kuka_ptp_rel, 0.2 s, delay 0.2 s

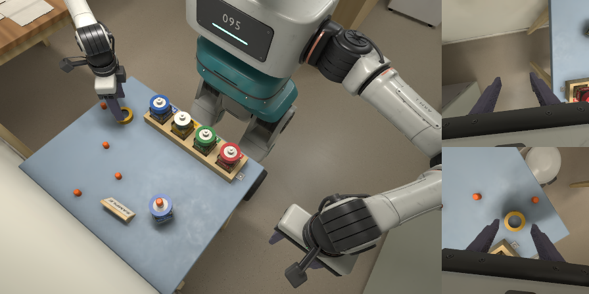R joints 74 62 -82 128 -100 90 -69, 346 -241 63, -1 0 -100, -71 -71 1, 76. L joints 97 72 -86 105 -85 100 -147, 420 385 179, 0 0 -100, 0 -100 0, 68. Torso joints 346. Base. Camera 608 272 800, -42 -22 -88, -60 79 9

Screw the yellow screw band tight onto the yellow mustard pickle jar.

R: PTP_REL {A1 -0.10, A2 -0.10, A3 -0.12, A4 -0.05, A5 -0.24, A6 -0.06, A7 -0.07}
